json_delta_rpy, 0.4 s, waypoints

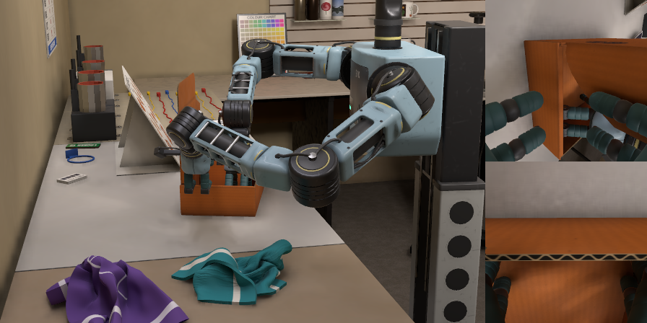R 400 -49 14, 0 0 -100, 15 99 0, 112, tips 19 -67 130, 19 66 131, -19 66 131, -19 -67 130. L 487 43 107, -11 -72 -68, -11 -67 73, 36, tips 19 26 110, 19 -26 111, -19 -26 111, -19 27 111. Base. Camera 458 1659 575, -4 -96 -26, -100 4 -2

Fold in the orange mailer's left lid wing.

{"right": {"position": {"x": 0.3, "y": -0.6, "z": -7.1}, "rotation": {"roll": -0.3, "pitch": 0.2, "yaw": 0.1}, "thumb": {"thumb_x": -0.1, "thumb_y": 2.8, "thumb_z": 0.9}, "index": {"index_x": 0.0, "index_y": 0.0, "index_z": -0.4}, "middle": {"middle_x": 0.0, "middle_y": 1.0, "middle_z": 0.0}, "ring": {"ring_x": 0.0, "ring_y": 2.8, "ring_z": 1.0}}, "left": {"position": {"x": -14.2, "y": -36.9, "z": -0.3}, "rotation": {"roll": -0.1, "pitch": 0.1, "yaw": 2.0}, "grip": 0.33, "thumb": {"thumb_x": 0.0, "thumb_y": 1.0, "thumb_z": 1.0}, "index": {"index_x": 0.0, "index_y": -0.2, "index_z": -0.3}, "middle": {"middle_x": 0.0, "middle_y": -0.2, "middle_z": 0.1}, "ring": {"ring_x": 0.0, "ring_y": 0.8, "ring_z": 0.4}}, "base": {"forward": 0.0, "left": 0.1, "turn_left": 0.0}}
